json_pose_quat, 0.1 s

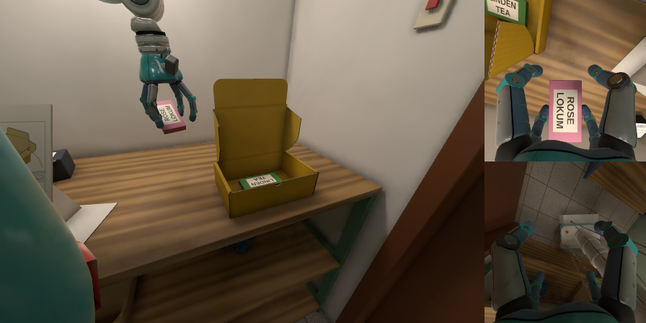R 266 -252 995, -10 -6 -99, -70 72 3, 109, tips 0 -61 123, 61 0 123, 0 61 123, -62 0 123. L 317 463 1072, 6 2 -100, -81 -58 -6, 83, tips 0 52 123, 51 0 123, 0 -45 123, -45 0 123. Base. Head 43 27. Camera 143 62 1156, 65 61 -46, 68 -73 0
{"right": {"position": [0.266, -0.252, 0.995], "rotation": [0.059, 0.377, -0.924, 0.008], "gripper": 0.109, "thumb": [0.000, -0.061, 0.123], "index": [0.061, 0.000, 0.123], "middle": [0.000, 0.061, 0.123], "ring": [-0.062, 0.000, 0.123]}, "left": {"position": [0.317, 0.463, 1.072], "rotation": [0.023, -0.890, 0.455, -0.022], "gripper": 0.083, "thumb": [0.000, 0.052, 0.123], "index": [0.051, 0.000, 0.123], "middle": [0.000, -0.045, 0.123], "ring": [-0.045, 0.000, 0.123]}, "base": [0.000, 0.000, 0.000], "head": [0.753, 0.477]}

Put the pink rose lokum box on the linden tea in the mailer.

{"left": {"position": [0.310, 0.419, 1.087], "rotation": [0.006, -0.823, 0.568, 0.003], "gripper": 0.069, "middle": [0.000, -0.037, 0.123], "ring": [-0.036, 0.000, 0.123]}, "head": [0.750, 0.477]}
